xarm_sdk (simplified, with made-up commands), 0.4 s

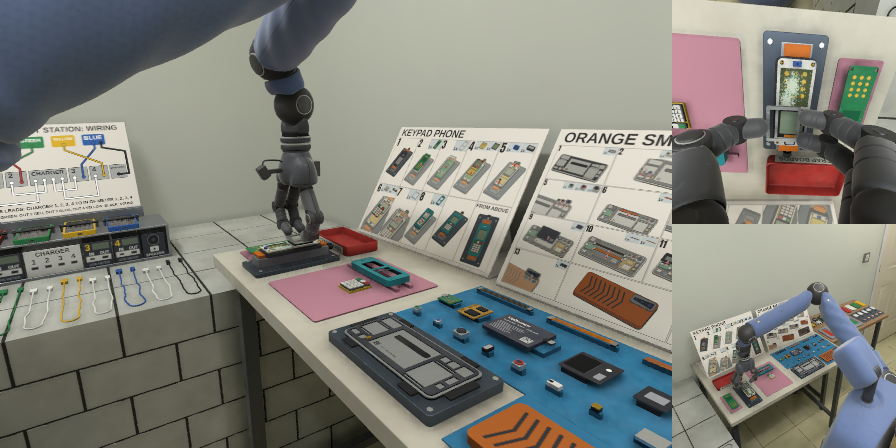R 705 25 60, 0 2 -100, 18 98 2, 34, tips 0 -30 160, 15 26 161, -15 26 161. Base. Camera 210 -685 303, 62 74 -25, 76 -65 -3
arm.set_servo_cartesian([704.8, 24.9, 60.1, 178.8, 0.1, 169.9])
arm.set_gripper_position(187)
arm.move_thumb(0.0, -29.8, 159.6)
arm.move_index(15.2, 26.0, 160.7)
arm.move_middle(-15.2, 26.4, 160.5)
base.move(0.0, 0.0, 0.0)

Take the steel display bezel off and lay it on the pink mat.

arm.set_servo_cartesian([659.3, -38.6, 60.5, 178.8, 0.0, 169.9])
arm.set_gripper_position(104)
arm.move_thumb(0.0, -21.1, 155.9)
arm.move_index(15.2, 19.1, 158.5)
arm.move_middle(-15.2, 19.9, 157.9)
